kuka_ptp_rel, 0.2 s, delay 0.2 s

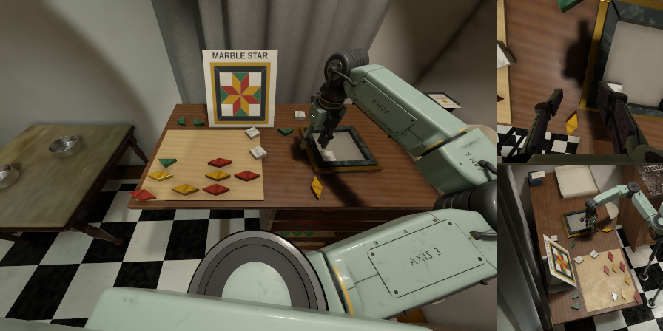R joints 75 101 -78 104 -76 99 14, 671 -177 893, 0 0 -100, 30 -95 0, 59. Torso joints 580. Base. Camera 231 7 1302, 61 6 -79, 10 -100 0

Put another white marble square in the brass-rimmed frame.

PTP_REL {A1 -4.75, A2 -0.23, A3 0.73, A4 2.11, A5 0.43, A6 0.05, A7 2.32}
